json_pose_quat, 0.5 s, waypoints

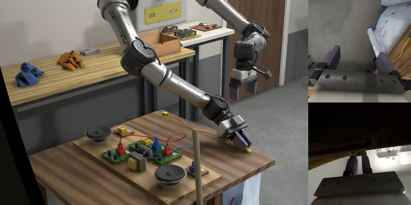R 707 -184 27, 85 -3 -53, 3 100 0, 14. L 517 28 106, 0 0 -100, 0 -100 0, 94. Base. Camera 1651 -1388 807, -71 60 -38, 65 76 -2
{"right": {"position": [0.707, -0.184, 0.027], "rotation": [0.485, 0.014, 0.875, -0.007], "gripper": 0.014}, "left": {"position": [0.517, 0.028, 0.106], "rotation": [0.000, 1.000, 0.000, 0.000], "gripper": 0.094}, "base": [0.000, 0.000, 0.000]}

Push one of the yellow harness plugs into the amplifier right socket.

{"right": {"position": [0.676, -0.211, 0.109], "rotation": [0.434, 0.257, 0.855, 0.117], "gripper": 0.000}}
